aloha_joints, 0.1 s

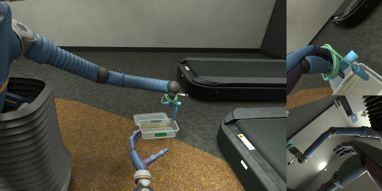R joints 44 36 -36 103 -36 51 -10, 711 -52 446, 65 73 22, -76 64 12, 116, tips 15 -27 139, 23 111 142, 6 111 142, -10 112 138. L joints 75 34 -46 68 6 -97 98, 945 512 298, 3 16 -99, -17 -97 -17, 24, tips 18 -28 145, 26 -67 142, 7 -66 142, -9 -103 138. Torso joints 22. Camera 586 -652 1001, 11 87 -47, 99 -11 4
[1.301, 0.596, -0.796, 1.188, 0.098, -1.685, 1.704, 0.20, 0.018, -0.028, 0.145, 0.026, -0.067, 0.142, 0.007, -0.066, 0.142, -0.009, -0.103, 0.138, 0.761, 0.636, -0.620, 1.803, -0.623, 0.888, -0.176, 1.00, 0.015, -0.027, 0.139, 0.023, 0.111, 0.142, 0.006, 0.111, 0.142, -0.010, 0.112, 0.138, 0.022]

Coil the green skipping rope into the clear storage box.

[1.301, 0.596, -0.796, 1.188, 0.098, -1.686, 1.705, 0.08, 0.021, -0.055, 0.142, 0.023, -0.051, 0.136, 0.006, -0.053, 0.138, -0.010, -0.106, 0.138, 0.761, 0.636, -0.620, 1.803, -0.623, 0.888, -0.177, 1.00, 0.015, -0.028, 0.139, 0.023, 0.111, 0.142, 0.006, 0.111, 0.142, -0.010, 0.112, 0.138, 0.022]
